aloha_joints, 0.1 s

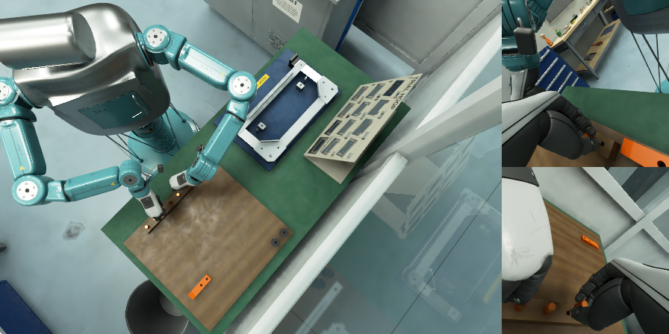R joints 88 11 -93 96 42 -87 91, 522 15 87, 0 0 -100, 100 -5 0, 6, tips 16 34 124, 21 56 125, 4 55 125. L joints 92 45 -97 99 113 -53 -51, 465 128 86, 0 0 -100, 6 100 0, 4, tips 15 -36 125, 21 -55 126, 4 -57 126. Torso joints 284. Base. Camera 739 286 1201, -21 9 -97, 37 93 0
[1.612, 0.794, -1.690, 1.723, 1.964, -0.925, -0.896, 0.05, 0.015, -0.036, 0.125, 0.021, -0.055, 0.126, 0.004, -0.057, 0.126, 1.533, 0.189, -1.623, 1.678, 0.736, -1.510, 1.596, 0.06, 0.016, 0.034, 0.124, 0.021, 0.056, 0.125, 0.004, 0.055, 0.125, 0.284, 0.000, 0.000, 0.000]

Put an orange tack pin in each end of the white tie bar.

[1.687, 0.906, -1.678, 1.802, 1.979, -0.956, -0.814, 0.00, 0.016, -0.044, 0.123, 0.021, -0.051, 0.124, 0.004, -0.054, 0.124, 1.591, 0.186, -1.580, 1.744, 0.800, -1.534, 1.535, 0.00, 0.016, 0.039, 0.123, 0.021, 0.054, 0.125, 0.004, 0.053, 0.125, 0.283, 0.000, 0.000, 0.000]
